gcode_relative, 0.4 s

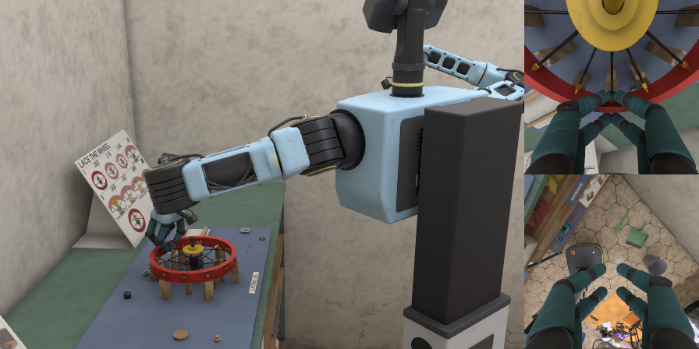R 332 -340 333, 0 0 -100, 0 -100 0, 13, tips 19 -14 131, 19 15 131, -19 15 131, -19 -14 131. L 531 342 88, 22 10 -97, -31 95 2, 0, tips 18 8 129, 19 -7 130, -19 -6 129, -19 5 129. Base. Camera -688 904 683, 77 -56 -30, -59 -81 -2

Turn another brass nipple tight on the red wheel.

T1 G91 G1 X0.0 Y0.3 Z0.1
T2 G91 G1 X-3.1 Y5.5 Z-2.1 A-25.6 B-5.1 C9.7 S0.0
T2 M100 (thumb) 1.0 -1.2 -1.1
T2 M100 (index) 0.0 2.0 -2.0
T2 M100 (middle) 0.0 2.3 -2.1
T2 M100 (ring) 0.0 -2.0 -2.0
